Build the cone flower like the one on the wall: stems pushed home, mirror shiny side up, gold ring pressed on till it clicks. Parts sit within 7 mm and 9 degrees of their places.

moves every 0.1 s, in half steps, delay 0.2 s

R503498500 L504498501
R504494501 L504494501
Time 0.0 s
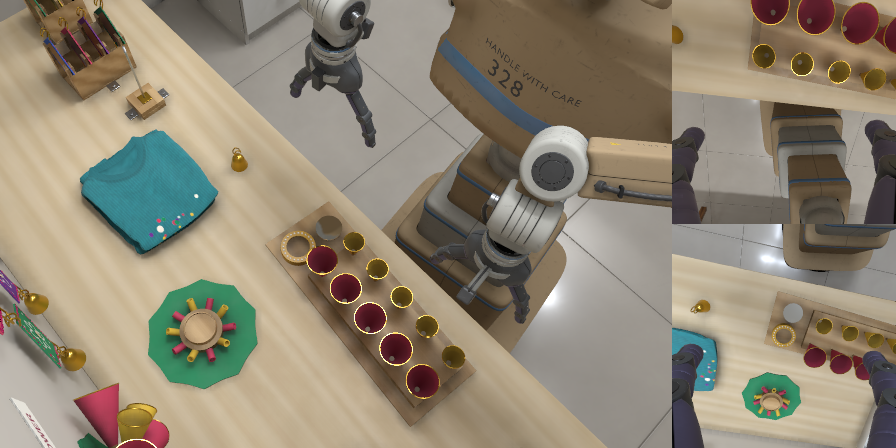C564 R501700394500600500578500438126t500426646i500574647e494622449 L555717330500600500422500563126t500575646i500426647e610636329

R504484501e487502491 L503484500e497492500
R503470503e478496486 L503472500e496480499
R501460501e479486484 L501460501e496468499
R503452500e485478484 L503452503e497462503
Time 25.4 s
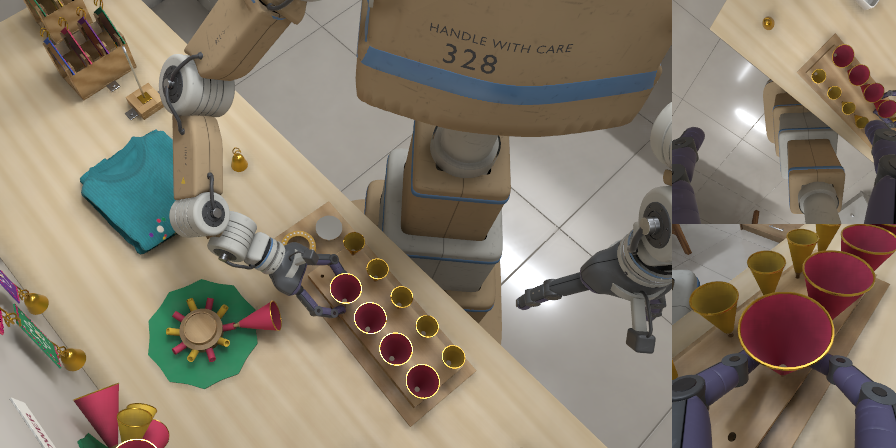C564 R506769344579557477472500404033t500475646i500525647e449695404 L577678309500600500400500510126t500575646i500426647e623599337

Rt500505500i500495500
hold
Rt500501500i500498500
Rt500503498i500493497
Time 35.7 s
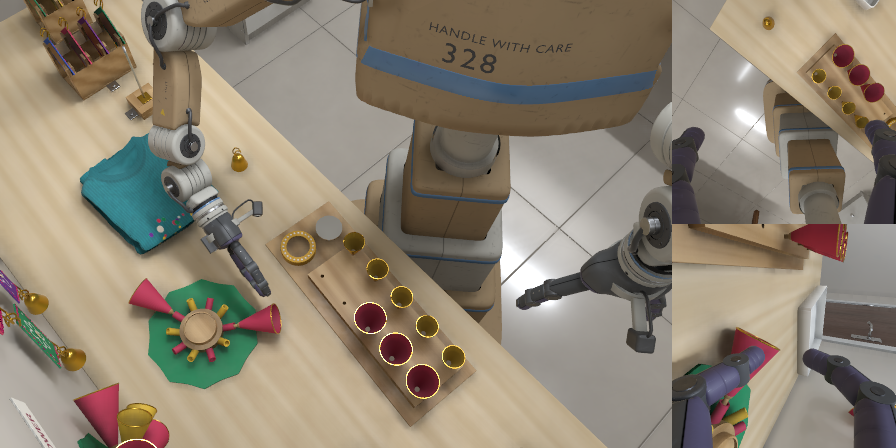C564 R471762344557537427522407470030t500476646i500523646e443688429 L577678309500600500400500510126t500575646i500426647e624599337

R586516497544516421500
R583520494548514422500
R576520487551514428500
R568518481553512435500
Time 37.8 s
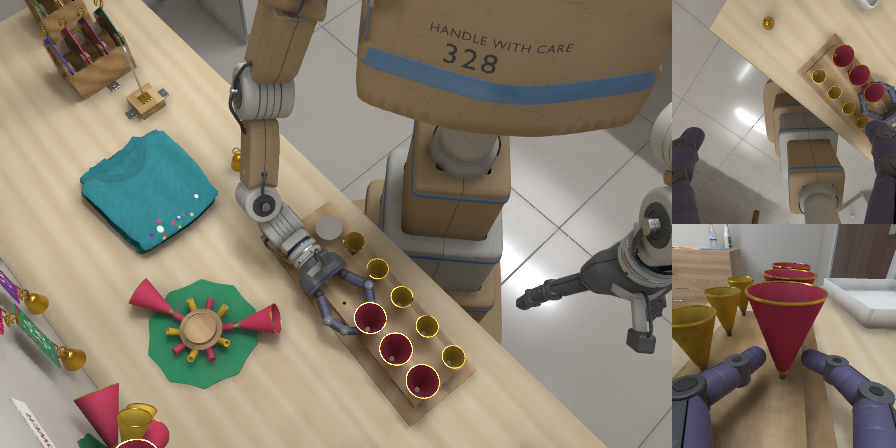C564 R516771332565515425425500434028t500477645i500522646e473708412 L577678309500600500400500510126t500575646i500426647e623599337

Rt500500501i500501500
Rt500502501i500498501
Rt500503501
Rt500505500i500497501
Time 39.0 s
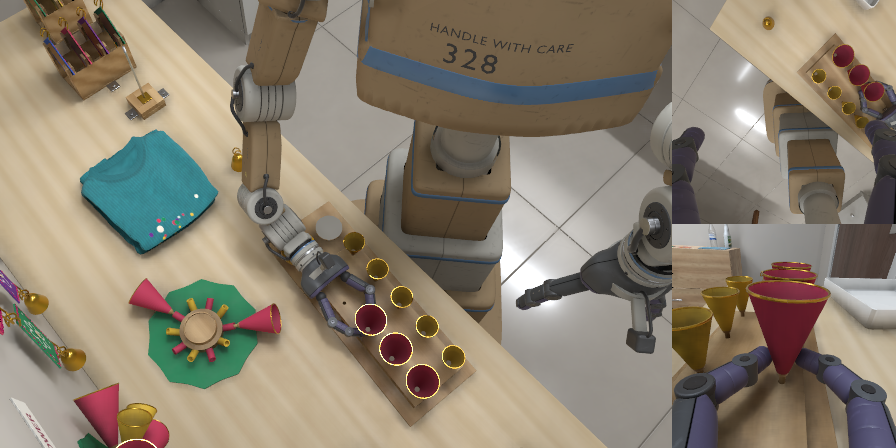C564 R517772331565516426425500434017t500483646i500516646e473708411 L577678309500600500400500510126t500575646i500426647e623599337

R500470503
R500476503
R501486501
hold
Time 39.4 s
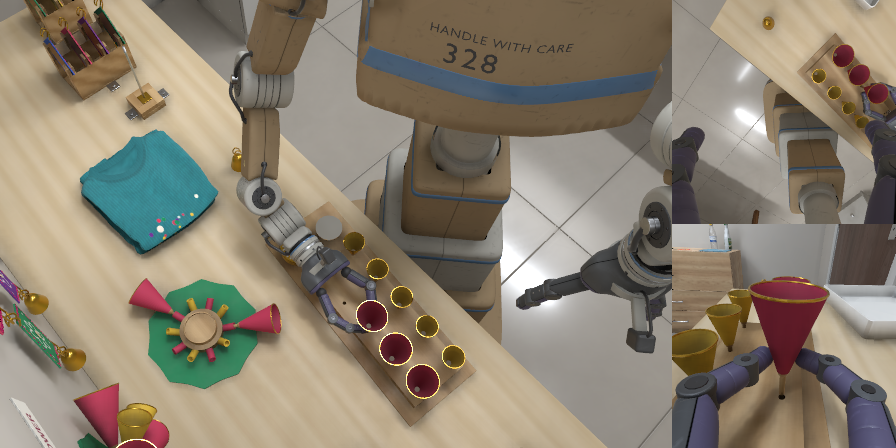C564 R517766331565516426425500434016t500483646i500516646e473707418 L577678309500600500400500510126t500575646i500426647e623599337

R501496501
Rt500504498
R501496501i500494498
R501492501
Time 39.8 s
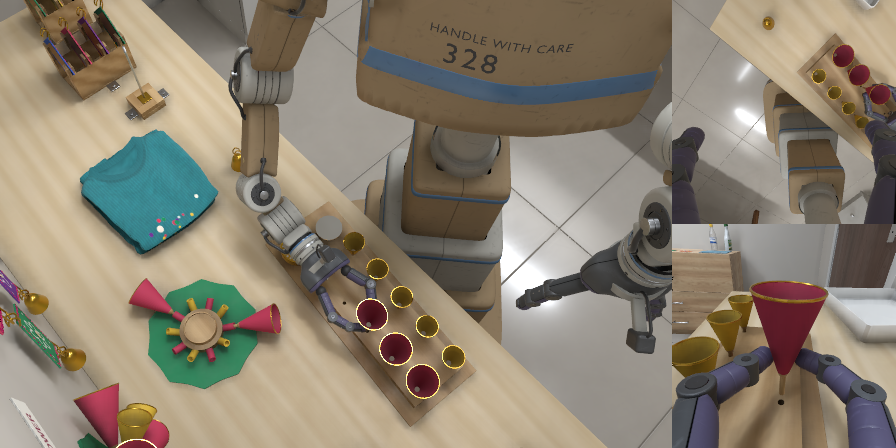C564 R517764331565516426425500434016t500484646i500516646e473707419 L577678309500600500400500510126t500575646i500426647e623599337

R500486500501500501500
R497482495509502508500i500493498
R489482488518506516500
R476482479524508524500t500504499
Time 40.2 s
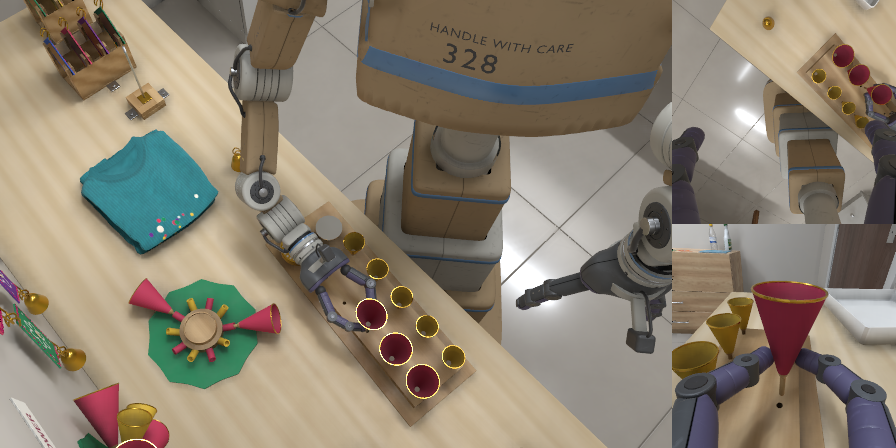C564 R516763331565516426425500434015t500484646i500516646e472707420 L577678309500600500400500510126t500575646i500426647e623599337

R464484471528510528500
R448486462533512527500
R434490457538514526500
R422494455542520522500
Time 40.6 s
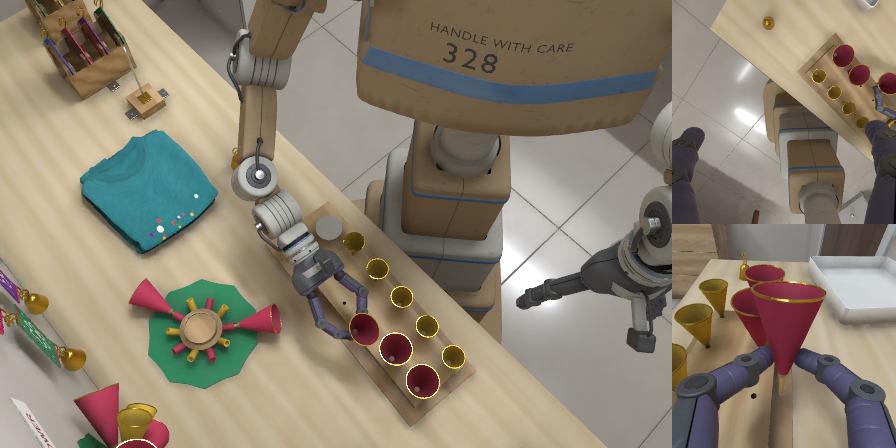C564 R510760325555543428421499439014t500484646i500515646e472706426 L577678309500600500400500510126t500575646i500426647e623599337

R411496452546528517500i500493498
R398500455548534516500
R390502458548538516500
R389504462545542513500
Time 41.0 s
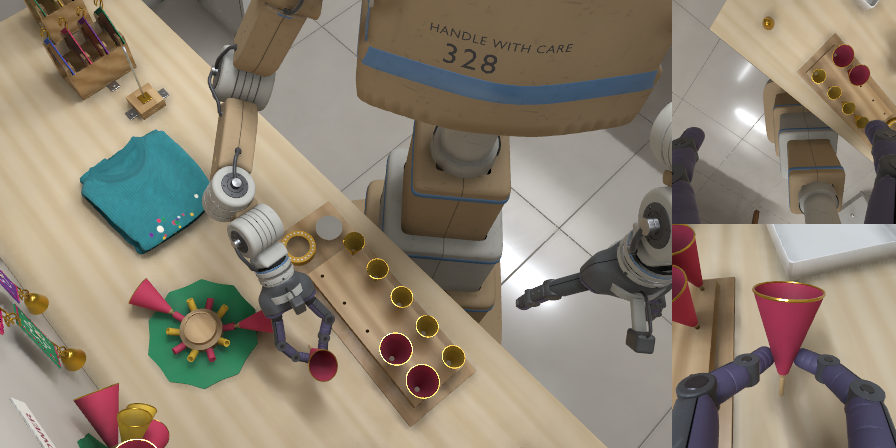C564 R490760315535571439411504454014t500484646i500515646e465705416 L577678309500600500400500510126t500575646i500426647e623599337

R388506467542544513500
R388508472536546514500
R390510479533548514500
R396512487529548513500
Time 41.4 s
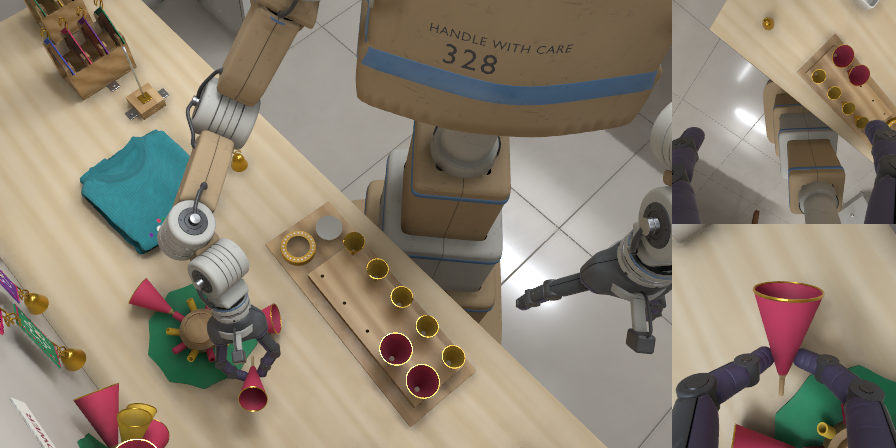C564 R464763307510590458401505486014t500484646i500515646e460700395 L577678309500600500400500510126t500575646i500426647e623599337

R398512491525550511500
R399514498519554512500
R404516508515554511500e493454445
R413518519504556504500
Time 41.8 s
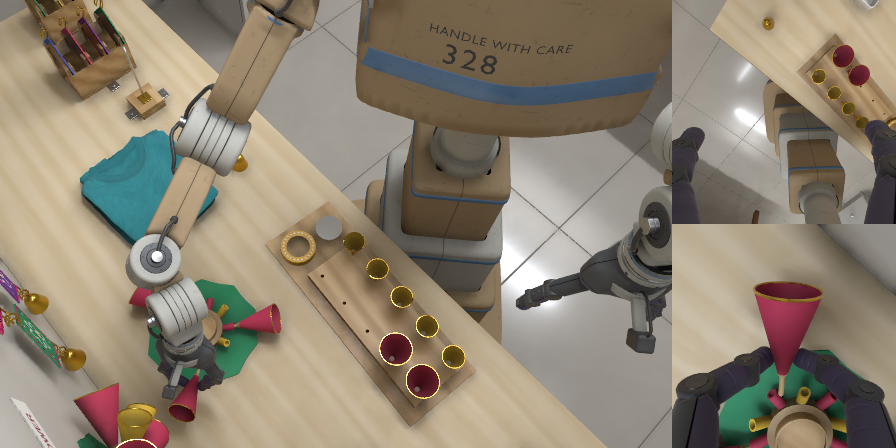C564 R443766304493597476402498519013t500484646i500515646e458692379 L577678309500600500400500510126t500575646i500426647e624599337

R425520527494558497500
R455518532491552495500
R485514532493542496500
R503510524494526497500
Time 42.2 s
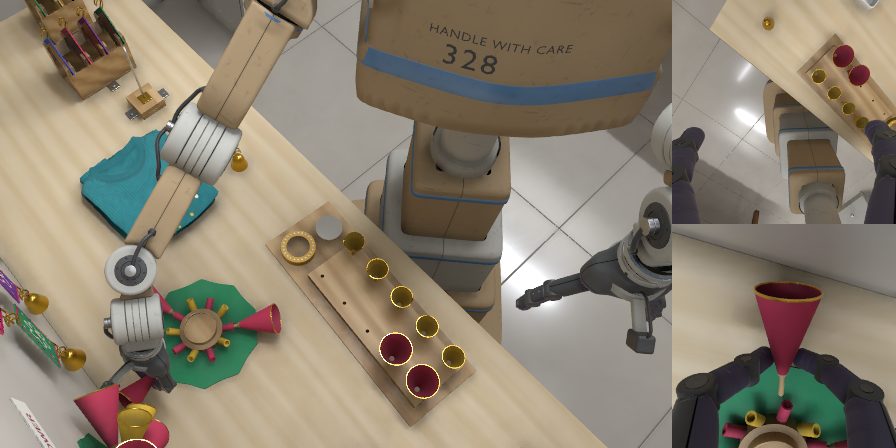C564 R423770307484598486418495558013t500484646i500514646e456685372 L577678309500600500400500510126t500575646i500426647e624599337

R509504516497510500500
hold
R504496504
hold
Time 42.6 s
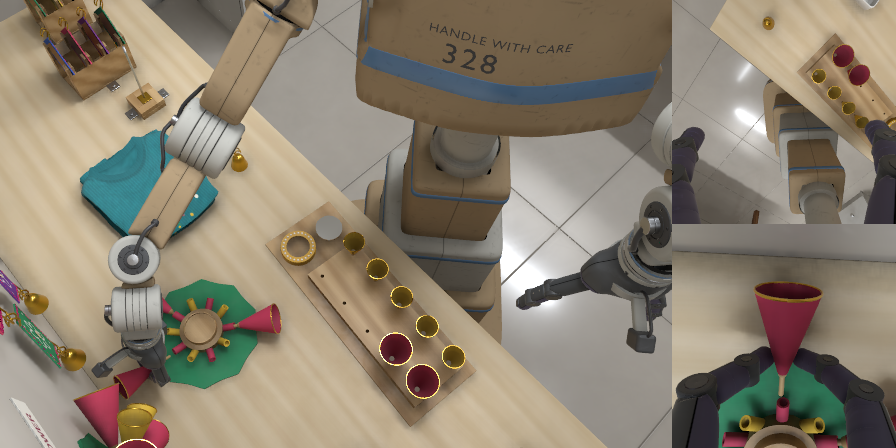C564 R422773312484598485432500574013t500484646i500514646e456689376 L577678309500600500400500510126t500575646i500426647e624599337

hold
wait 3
R504494504
hold
hold
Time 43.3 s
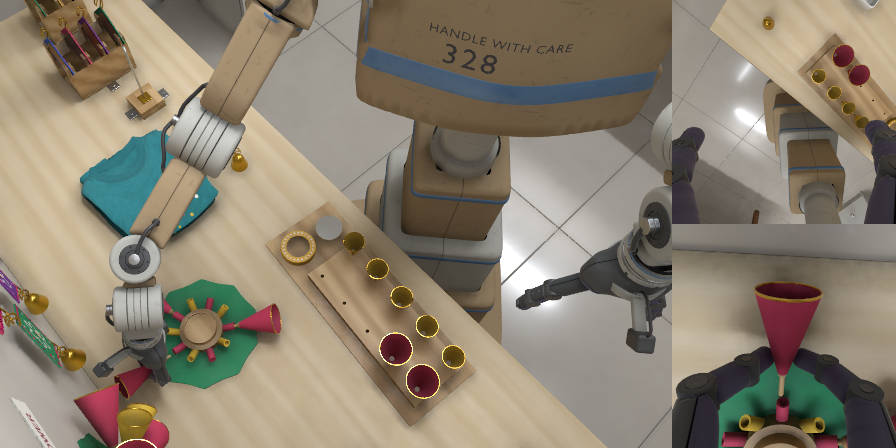C564 R422773312483597485432499573013t500484646i500514646e456689377 L577678309500600500400500510126t500575646i500426647e624599337

hold
R503494505499500501500
R505494510
R505496510499500501500
R506498508499498501500
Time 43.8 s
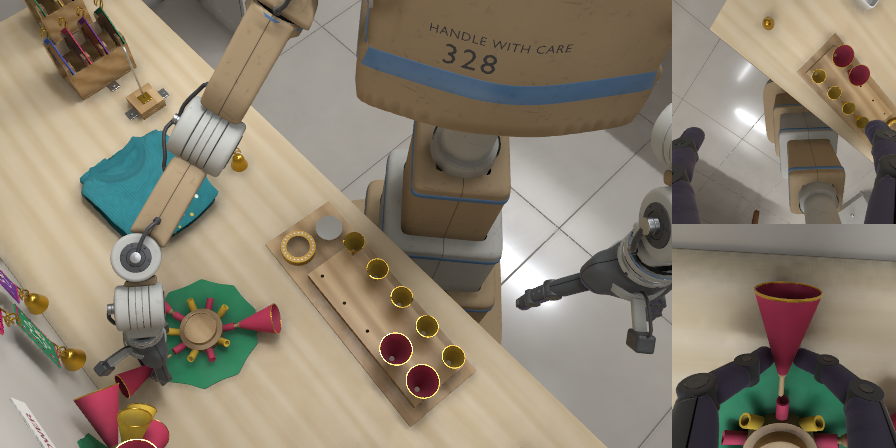C564 R422773313483597485432499573013t500484646i500514646e456690378 L577678309500600500400500510126t500575646i500426647e624599337

hold
hold
hold
hold
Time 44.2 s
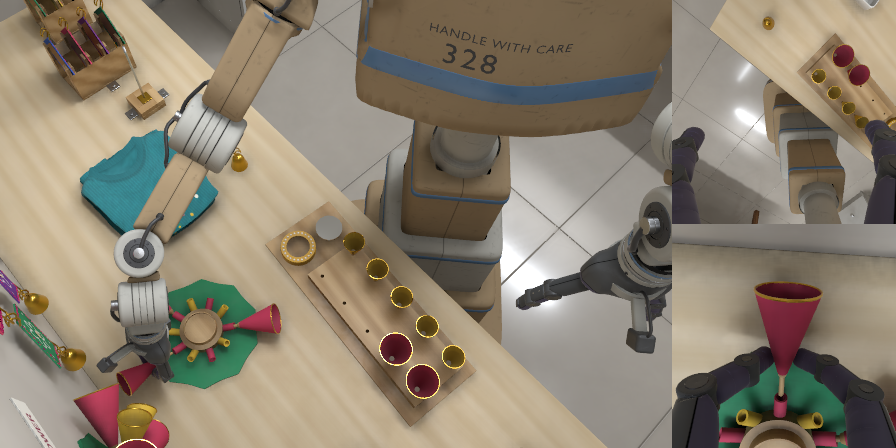C564 R423773313482597484431499573013t500484646i500514646e456691380 L577678309500600500400500510126t500575646i500426647e624599337

R503496505
R506498508
R510498509
R512500511
R513500512
R513500512
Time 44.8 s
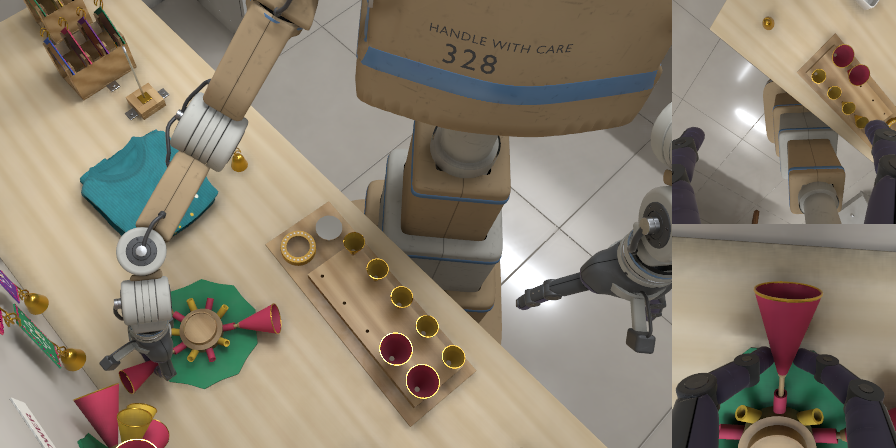C564 R424774315482597484431499573013t500484646i500514646e456692381 L577678309500600500400500510126t500575646i500426647e624599337

R512500511
R510500509
R507498507
R507498507
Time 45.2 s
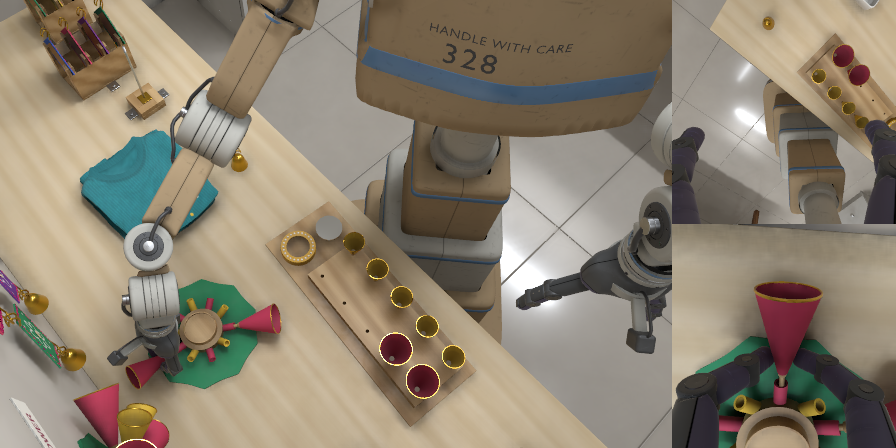C564 R426775316482597484431499573013t500484646i500514646e457694384 L577678309500600500400500510126t500575646i500426647e624599337

R506498505
hold
R503496503
hold
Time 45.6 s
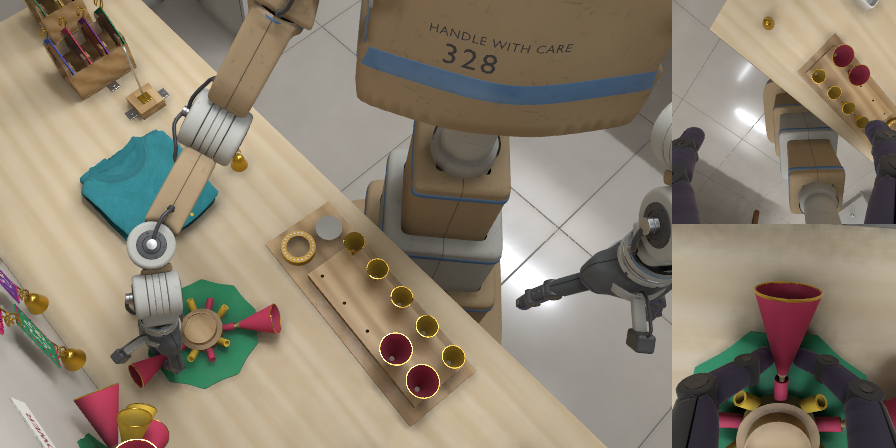C564 R427775317482597484431499573013t500484646i500514646e458695385 L577678309500600500400500510126t500575646i500426647e624599337

hold
Rt500502499i500497499
Rt500501500i500499500
Rt500498500i500502500
Rt500496500i500504500
Rt500492500i500508500
hold
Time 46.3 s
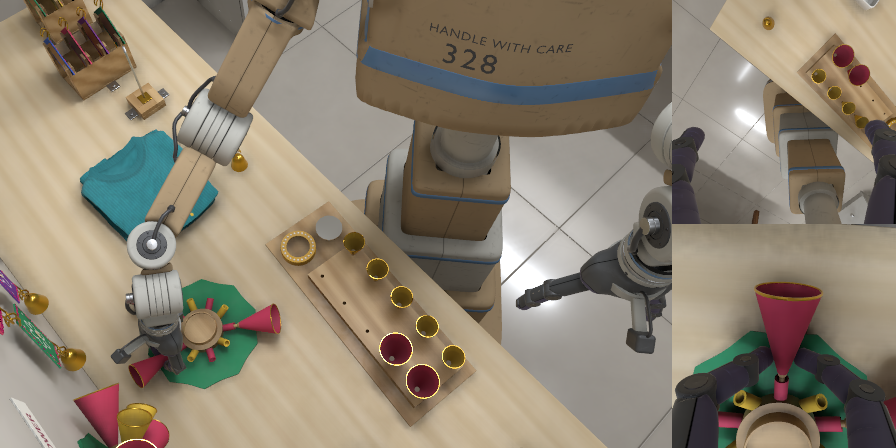C564 R427775317482597484431499573016t500483646i500516646e458695385 L577678309500600500400500510126t500575646i500426647e624599337

Rt500496500
Ri500502500
R503492503e508506500
R504486504
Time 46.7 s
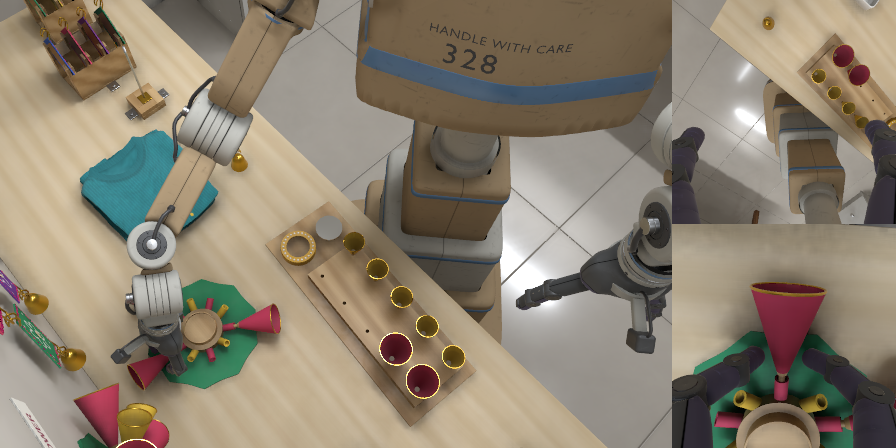C564 R427775317482597484431499573030t500476646i500523647e458695385 L577678309500600500400500510126t500575646i500426647e624599337

R507474507
R509460508e513510512
R519458506497490497500
R528464501491472495500
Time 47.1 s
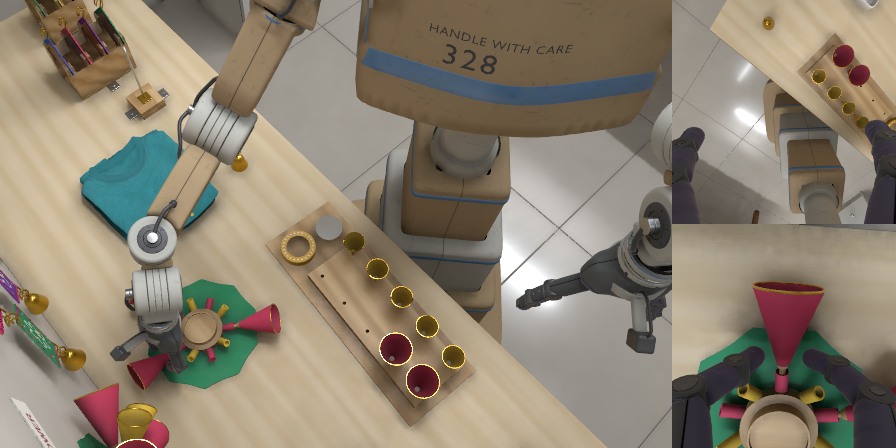C564 R427773318482597484431500573030t500476646i500523647e459697387 L577678309500600500400500510126t500575646i500426647e624599337

R552478496482454490500
R582492490472444483500
R607500488465440482500e520520534
R621506493461442484500e520520547
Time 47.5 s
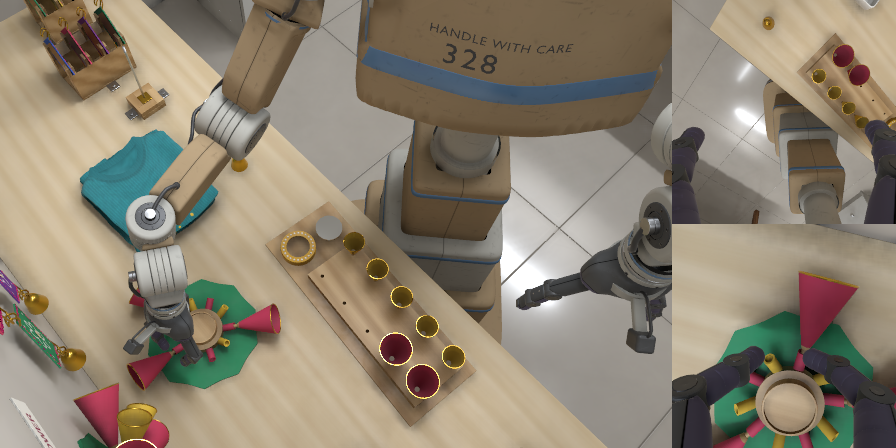C564 R436766317493596471416510553030t500476646i500523647e463701391 L577678309500600500400500510126t500575646i500426647e624599337

R628510502461448487500e523520555
R632510511458452490500
R634510515456454490500
R633508520454456491500
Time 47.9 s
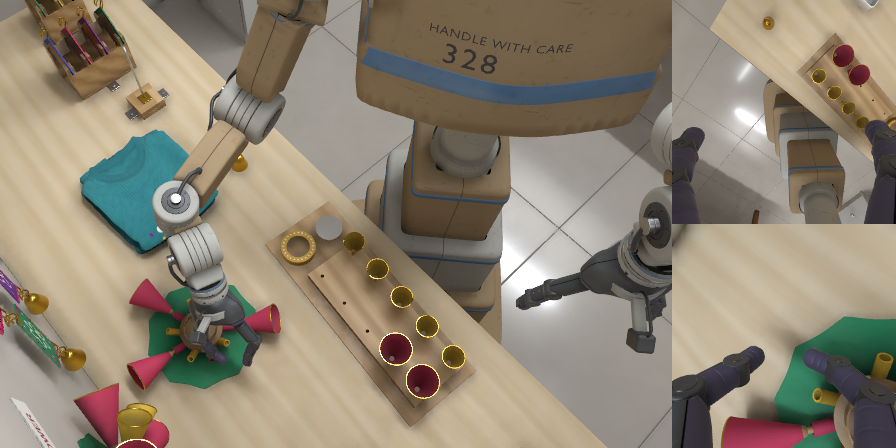C564 R463768315519583448404528509030t500476646i500523647e469705402 L577678309500600500400500510126t500575646i500426647e624599337

R629508524452460494500
R623506524450464496500
R617506525449466494500
R609504525447470496500
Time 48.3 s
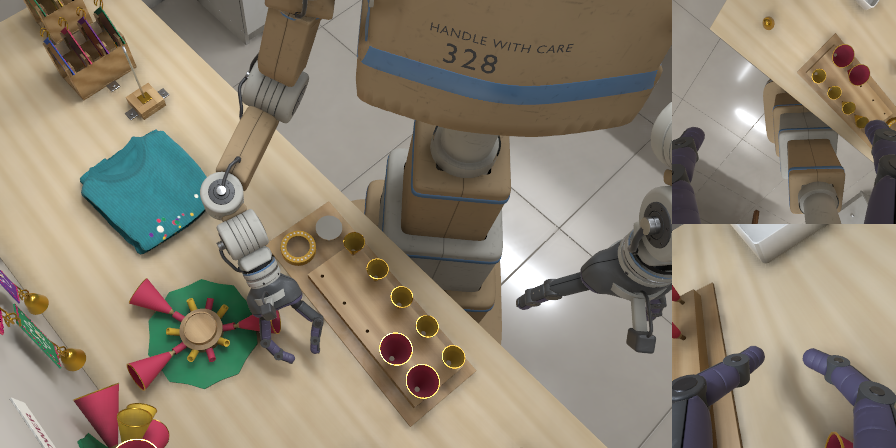C564 R491770319542561433409528469030t500476646i500523647e478709414 L577678309500600500400500510126t500575646i500426647e623599337

R593502522449474497500
R577500516452478500500
R557500505459482498500
R540500501467488498500
